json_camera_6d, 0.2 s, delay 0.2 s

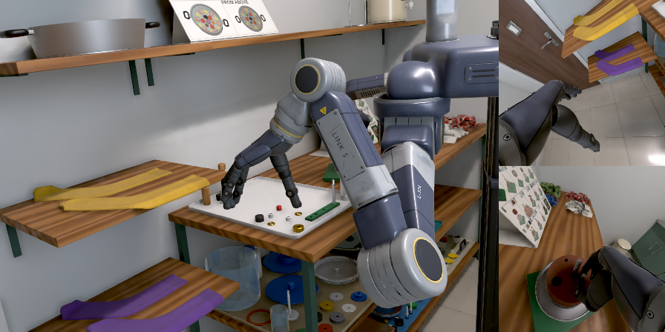R 391 -119 1751, -4 82 57, 87 -26 42, 0, tips 17 36 106, 19 54 108, 6 45 65, -10 42 58, -22 41 52. L 26 61 821, 10 96 27, 93 1 -37, 96, tips 15 12 123, 21 -106 124, 4 -106 125, -13 -107 122, -28 -104 102. Base. Camera 567, -9 -96 -27
{"right": {"position": [0.391, -0.119, 1.751], "rotation": [-0.494, -0.507, 0.706, 0.869, -0.255, 0.424], "gripper": 0.000, "thumb": [0.017, 0.036, 0.106], "index": [0.019, 0.054, 0.108], "middle": [0.006, 0.045, 0.065], "ring": [-0.010, 0.042, 0.058], "little": [-0.022, 0.041, 0.052]}, "left": {"position": [0.026, 0.061, 0.821], "rotation": [0.360, -0.289, 0.887, 0.928, 0.011, -0.373], "gripper": 0.096, "thumb": [0.015, 0.012, 0.123], "index": [0.021, -0.106, 0.124], "middle": [0.004, -0.106, 0.125], "ring": [-0.013, -0.107, 0.122], "little": [-0.028, -0.104, 0.102]}, "base": [0.000, 0.000, 0.000]}

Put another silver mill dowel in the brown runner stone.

{"right": {"position": [0.391, -0.113, 1.753], "rotation": [-0.487, -0.515, 0.705, 0.873, -0.257, 0.416], "gripper": 0.000, "thumb": [0.018, 0.039, 0.105], "index": [0.020, 0.051, 0.106], "middle": [0.006, 0.045, 0.065], "ring": [-0.010, 0.041, 0.058], "little": [-0.021, 0.041, 0.052]}, "left": {"position": [0.026, 0.061, 0.821], "rotation": [0.360, -0.289, 0.887, 0.928, 0.013, -0.372], "gripper": 0.096, "thumb": [0.015, 0.012, 0.123], "index": [0.021, -0.106, 0.124], "middle": [0.004, -0.106, 0.125], "ring": [-0.013, -0.107, 0.122], "little": [-0.028, -0.104, 0.102]}, "base": [0.000, 0.000, 0.000]}
